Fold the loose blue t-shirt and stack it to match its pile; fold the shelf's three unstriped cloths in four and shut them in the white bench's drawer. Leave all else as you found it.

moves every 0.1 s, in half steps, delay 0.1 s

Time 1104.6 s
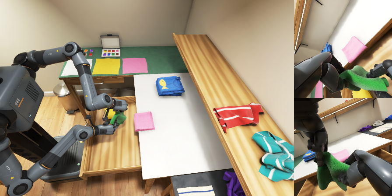C551 R451708369524555580595503469003t516531624i524552625m506549625r486543556e352703278 L461694382482593533404490475007t513478624i523455623m506454623r486457556e394619433

R515494478490492499500 L508500485486500496500
R516494476488492500500 L508500485486502496500
R516494476488492500500 L508500485485502494500
R516494476488490500500e527462465 L508500483485500494500
R518496474488490500500e527458463 L511500481484500496500
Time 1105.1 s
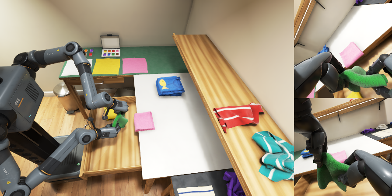C551 R456707362518563575597499477003t516531624i524552625m506549625r486543556e359694269 L463695377487597520403492477007t513478624i523455623m506454623r486457556e394621435

R518498472488490500500e525460467 L511500481484502496500
R518498472488490498500e522460471 L509502481483502494500
R520498473488490498500e522458475 L509504481483502494500
R520500473486490500500e521458477 L509506481482502495500
R520500473486488500500 L511510481483502494500
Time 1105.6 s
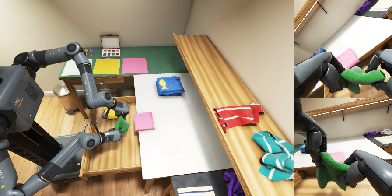C551 R461707354512572569599497486003t516531624i524552625m506549625r486543556e365683262 L466695371493600505402494481007t513478624i523455623m506454623r486457556e394623438

R520502473488488500500t506542480 L511514481483502494500
R520502473488490500500 L509514481483502494500
R518502472486490500500 L509514481482502495500
R518502472486490500500 L509514479482500495500
R518502474486490500500 L509514479483500494500
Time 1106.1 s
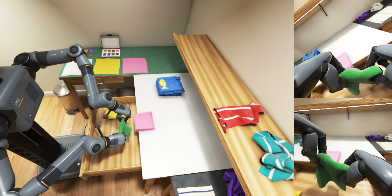C551 R466708346506580560600495497003t516531624i524552625m506549625r486543556e371672258 L469699365498599489402496483007t514478624i523454623m506454623r486457556e395629440

R518504474488490500500 L509516479485502494500
R518504476488490500500 L509516481485502494500e499514504
R517506478488490500500 L509516481485502494500
R517506478488490500500 L509516481484502496500
R517508478488492498500 L508518483484502496500
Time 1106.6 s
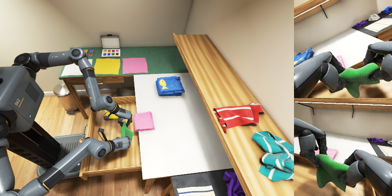C551 R471710339500586551600496507003t516531624i524552625m506549625r486543556e375666257 L472704359503597475401500485007t514478624i523454623m506454623r486457556e395634440

R515510482490492499500 L508518485487502494500
R513510482490492501500 L506516485487500494500
R512508484490492501500i498478489 L506516485486500496500
R512508486492494499500 L506516485488502496500
R510508485494494499500 L506514487490502497500
